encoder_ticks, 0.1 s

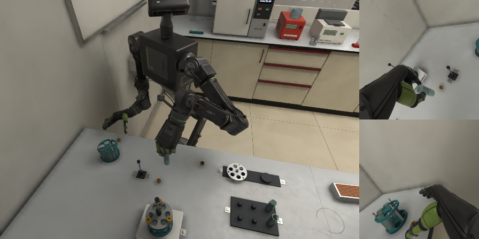R joints -5 9 -53 115 -67 -65 137, 413 -6 56, 80 48 -37, 56 -81 16, 96, tips 15 -12 123, 21 106 124, 4 106 125, -13 107 122, -28 104 102. L joints 16 62 10 127 58 -98 33, 406 384 205, -1 0 -100, -99 -13 1, 10, tips 15 -30 124, 15 -65 125, 7 -45 62, -10 -43 56, -22 -42 51. Torso joints 451. Base. Camera 726 740 824, -54 -49 -69, -68 73 1
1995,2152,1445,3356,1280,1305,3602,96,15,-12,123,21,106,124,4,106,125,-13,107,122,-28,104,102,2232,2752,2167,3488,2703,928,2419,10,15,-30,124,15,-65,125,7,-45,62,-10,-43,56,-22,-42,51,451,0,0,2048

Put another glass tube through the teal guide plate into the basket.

1995,2152,1445,3356,1281,1306,3602,96,15,-12,123,21,106,124,4,106,125,-13,107,122,-28,104,102,2428,2709,1944,3507,2680,892,2502,0,16,-40,122,17,-55,123,7,-45,62,-10,-43,56,-21,-41,51,451,0,0,2048
